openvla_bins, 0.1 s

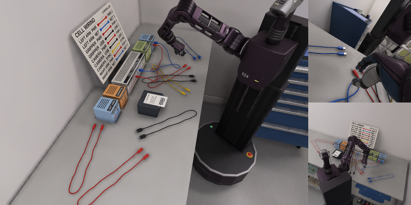R 170 -329 1316, 8 52 85, 95 23 -23, 26, tips 12 20 105, 20 58 106, 5 58 106, -8 34 55, -18 33 50. Base. Camera 831, 0 -68 -73

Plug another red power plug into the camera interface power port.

134 136 124 128 140 142 80 128 128 128 128 128 128 128 128 128 128 128 128 128 128 128 128 128 128
